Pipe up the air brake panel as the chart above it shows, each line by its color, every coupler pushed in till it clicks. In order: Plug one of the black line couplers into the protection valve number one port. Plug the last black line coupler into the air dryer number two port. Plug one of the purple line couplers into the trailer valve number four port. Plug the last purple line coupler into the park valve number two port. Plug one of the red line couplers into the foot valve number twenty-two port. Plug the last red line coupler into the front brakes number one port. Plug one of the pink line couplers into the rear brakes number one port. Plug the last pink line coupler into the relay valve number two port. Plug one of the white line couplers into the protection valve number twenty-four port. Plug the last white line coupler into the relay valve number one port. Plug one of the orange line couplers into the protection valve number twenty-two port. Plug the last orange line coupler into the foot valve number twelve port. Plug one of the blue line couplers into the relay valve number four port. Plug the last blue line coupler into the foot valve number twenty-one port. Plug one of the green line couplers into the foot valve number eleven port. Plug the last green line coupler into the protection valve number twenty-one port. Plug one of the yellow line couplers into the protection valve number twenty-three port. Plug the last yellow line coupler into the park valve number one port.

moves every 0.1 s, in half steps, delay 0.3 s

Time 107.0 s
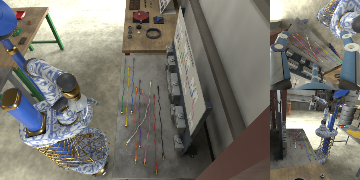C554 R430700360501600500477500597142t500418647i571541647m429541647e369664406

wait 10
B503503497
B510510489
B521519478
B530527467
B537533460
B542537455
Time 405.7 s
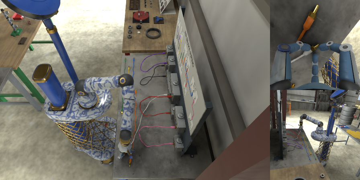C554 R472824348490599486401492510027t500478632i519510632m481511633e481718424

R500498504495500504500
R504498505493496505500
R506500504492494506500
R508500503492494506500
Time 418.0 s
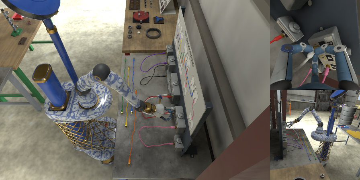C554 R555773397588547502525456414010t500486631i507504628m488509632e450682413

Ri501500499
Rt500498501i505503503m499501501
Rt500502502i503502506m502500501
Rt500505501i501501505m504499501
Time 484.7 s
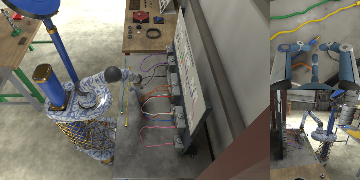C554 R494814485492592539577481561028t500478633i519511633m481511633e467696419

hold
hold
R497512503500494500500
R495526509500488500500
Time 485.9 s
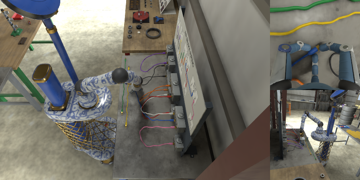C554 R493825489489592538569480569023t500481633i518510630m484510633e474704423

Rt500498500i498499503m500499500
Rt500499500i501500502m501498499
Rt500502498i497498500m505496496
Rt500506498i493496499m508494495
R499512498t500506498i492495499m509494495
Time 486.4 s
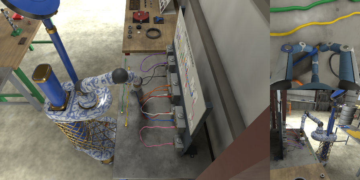C554 R493826489489592538569480569019t500484631i518510629m487508632e474704423

R499508498501500502500t500505498m508494495
R499506498513502505500
R499502498527504508500i494497500
R497498497535506511500
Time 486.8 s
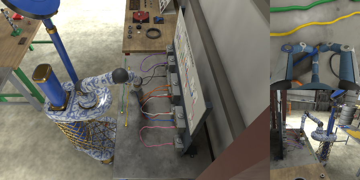C554 R493826489488592538569480569016t500486631i517509627m489508631e474704423

R497498497535508511500
R497496497536510508500
R495496498538512507500i500500501m507492494
R495496498538514507500
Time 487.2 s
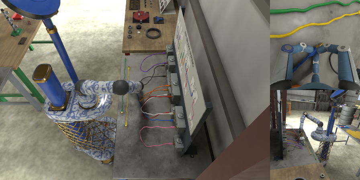C554 R492825489484581557574471561012t500486631i512507627m490509632e474717403

R494494496535516506500
R492484497525518502500m506491493
R492474497512520502500
R495480498t500502499i502502502m503492496
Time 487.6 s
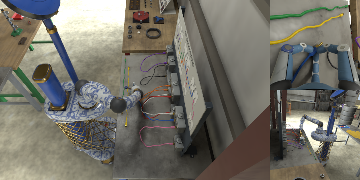C554 R491824488487563577581461545011t500486631i512507628m490509632e467734384

hold
Ri502501501
Rt500502499i502501501m502495497
R500496500500502500500i502501501m501496497
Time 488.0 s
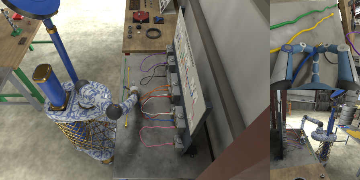C554 R490820488494559580584460536013t500485631i513508629m490508632e463735380

R499480498t500502499i502501501
R500460491497506499500m501496498
R502442475496516500500t500501499
R504432459493524499500
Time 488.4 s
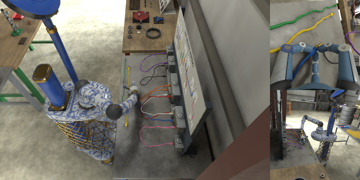C554 R490818488495559581585460535015t500485631i515509630m489508632e463733379

R504426450491530500500t500502499
R508428448490534502500t500503499i499500500m503496498
R517430449493536503500i499499499m503495497
R525432452494536502500t500504498i498499499m504495496
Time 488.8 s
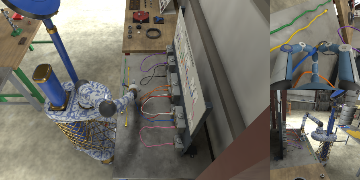C554 R491804480508563577589461523016t500484631i516509630m488507632e452716377

R533434455498538501500i498498499m505494496
R539436459500538500500t500505497i498498499m506494495
R542438462502538499500
R543440464502538499500t500506497i498499500m507493495
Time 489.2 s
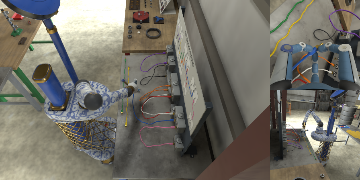C554 R497790469527567569593463499015t500485632i514508629m489507632e436698379

R543452468503536503500
R543466473506536508500
R542478477507536510500
R540484481509536511500i500500501m506493494
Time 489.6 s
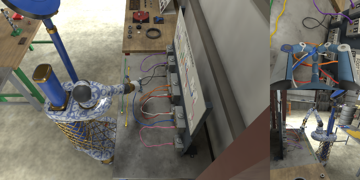C554 R506777461544567559590464473013t500485632i513507629m489507632e425688384

R538486481509534511500t500506496m507492493
R538488481509534511500
R539488483509536511500
R539486483511536510500
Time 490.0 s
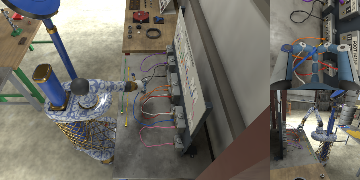C554 R515773456553568551582474449013t500485632i513507629m489507633e425682390

R538486481511534510500
R538486481511534510500
R538488481510534509500
R538488481510536509500
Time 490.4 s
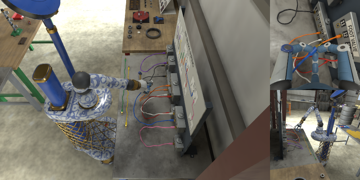C554 R523771452559569542567486427013t500485632i513507629m489507633e427678398

R540486481510536509500
R541490484510534509500
R547504488509524505500t500507496i501501502
R558520492505514502500
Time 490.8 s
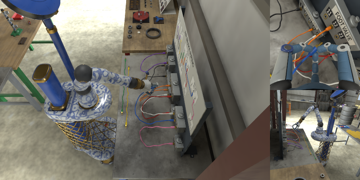C554 R532768448564570532547497412013t500485632i513507629m489507633e430675407

R559530494
R552530499
R543526499497502499500
R535520500
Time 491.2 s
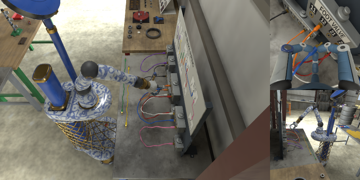C554 R545772445566570527536503407013t500485632i513507630m489508633e440677411

R520512500t500507497i496498497m508494494
Rt500506498i497499498m507494495
Rt500505498i498499499m506495496
Rt500505497i499499500m507493495
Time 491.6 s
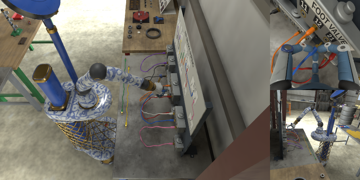C554 R551776445566570526535502406013t500486632i513508630m489508633e447681412

Ri500500501
Rm506494495
R503498501t500505497
R513492499501498502500i499500500m506493495
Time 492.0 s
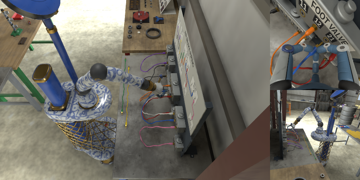C554 R550776445566570526535502406011t500486632i512507629m490509633e447681411

R520488496502498504500t500506497i498499500m507493494
R516494497t500505497i499500500m507493495
R508504499t500506497i498499500m507493494
R507508497t500507496i498499499m508492493
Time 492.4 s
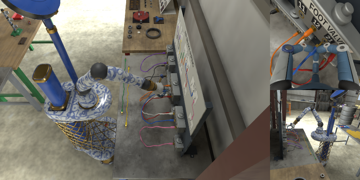C554 R553774445565571527536503407011t500486632i511507629m490509633e448681414

R507508497i497498499m509492493
R508502499
R509498500
R507496501499500498500t500508496
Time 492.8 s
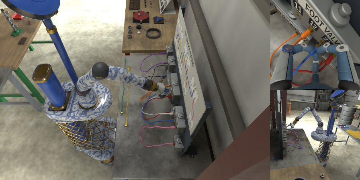C554 R554775444565571527535503406010t500486633i510506628m490509634e450682414

R508494499498500494500
R507496497499502492500
R506496498500502489500
R506496498500502491500
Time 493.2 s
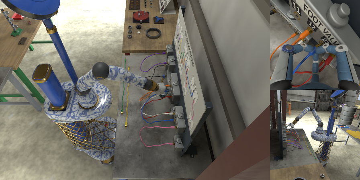C554 R555775444566570526535502406009t500487633i509505628m490509634e450682414

hold
Rm510491492
hold
hold
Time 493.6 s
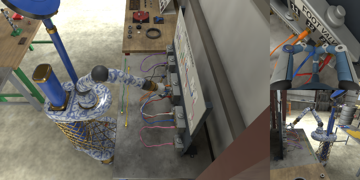C554 R555774444570567525533500406008t500487633i508505628m490509634e449683409

hold
R506502499499502494500
R506500499500504485500t500511493i496498497m514489488
R508498499500506480500t500512492i495497496m515489487
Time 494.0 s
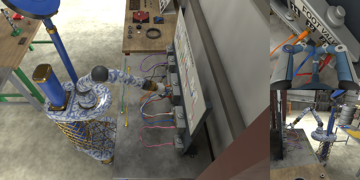C554 R555774444570567525533500406008t500487633i508505628m490509634e449683409

R512496497500506480500m516488487
R513496499499504483500i497498499
R511496500500504485500e507532462
Rt500512492e505524472
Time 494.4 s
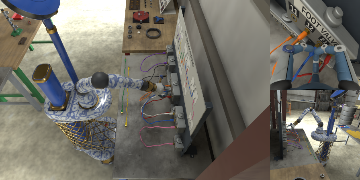C554 R556774444578559521528496404006t500487633i505503625m490509634e449689399

hold
hold
R504500498499500494500
R497500499500502489500t500508494i501501501m512491490
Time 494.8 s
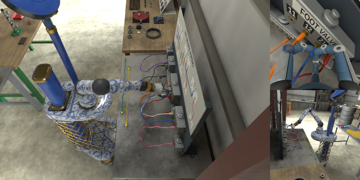C554 R556774444582554519526495404006t500487633i505503626m489509634e450693395

R489504500502504488500t500500497i507504504m502496495
R481506502501504487500t500495499i511506506m495500498
R475508502500502489500t500494499m493501498
R477506503500502489500t500495500m492501500
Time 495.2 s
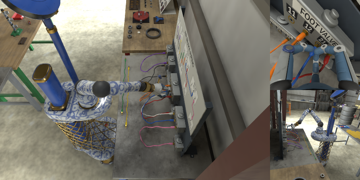C554 R556774443585550517523493403007t500487633i507504627m491510634e450696391

R488504503501502493500t500498500m493501500
Ri501501501
hold
Rt500503501i498499501m500499501
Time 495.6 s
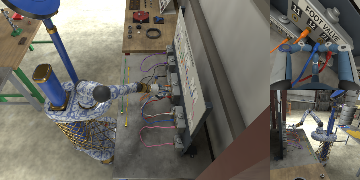C554 R552775444589544515521492403023t500481632i516509632m483510632e450700387

Rt500505500i496498500m503499500
Rt500505500i495497500m504499500
Rt500504500i495497500m504498500
Rt500504500i500500499m504498500
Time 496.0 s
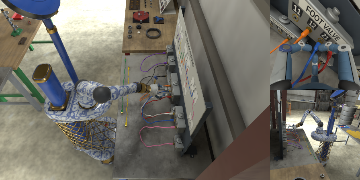C554 R551775444589544515521492403020t500483633i514508633m482509632e450700387

Rt500504500i501500499m504498500
Rt500504500m505498500
Rt500504500
Rt500504500m505498500
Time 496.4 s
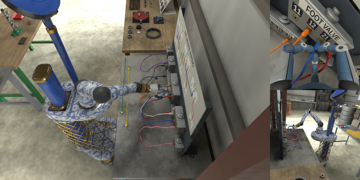C554 R551775444589544515521492403011t500489633i512507632m487507632e450700387

Rt500505500
Rt500505499m501500499
Rt500504496i495498497m506496495
Rt500504496i494497497m507495495
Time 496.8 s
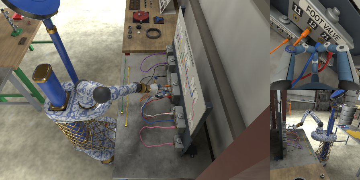C554 R551775444589544515521492403008t500492634i513507632m489507634e450700387

hold
hold
hold
hold
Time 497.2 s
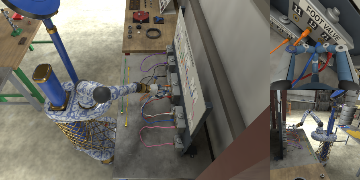C554 R551775444589544515521492403005t500492633i509505630m489507633e450700387

R504498498
R506498498
R508496499
R511496500
R514496498
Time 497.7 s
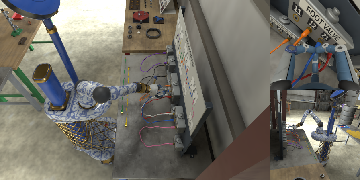C554 R551775444589544515521492403004t500492633i508505629m489507633e450700387

R519498498
R523500497
R525502498
R527502497
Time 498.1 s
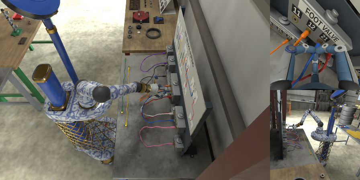C554 R552774444589544515521492403004t500492632i508505629m489506633e450699388

R526500495
hold
R523502497
R512502497
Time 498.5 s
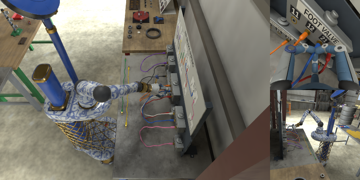C554 R554774444588544516521492403004t500491632i507504628m488506632e451699388

R501504497
R498504496
hold
hold
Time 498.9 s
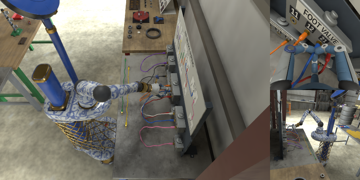C554 R554774444589544515521492403004t500491633i507504628m488505632e451699388

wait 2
Rt500505497i500500501m506498497
Rt500500498i503502502m502500498
Rt500492500i508505503m496503500
Rt500487501i510506503m493505500
Rt500488500i508505502m493506500
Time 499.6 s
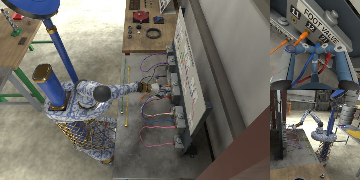C554 R553774444589544515521492403006t500490633i509505630m488505632e451699388

Rt500494499m494505500
Rt500499499m495503500
Rm496502501
R496496500
